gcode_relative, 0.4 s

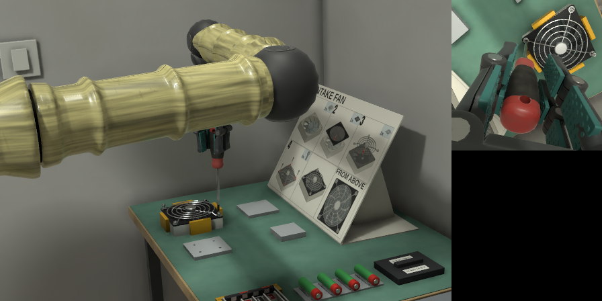R 764 124 205, 0 0 -100, -37 93 0, 31. Base. Camera -109 -1119 631, 57 78 -28, 80 -60 -6

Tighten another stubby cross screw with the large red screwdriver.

G91 G1 X3.3 Y-4.0 Z0.3 A0.4 B-0.3 C43.3 S0.0
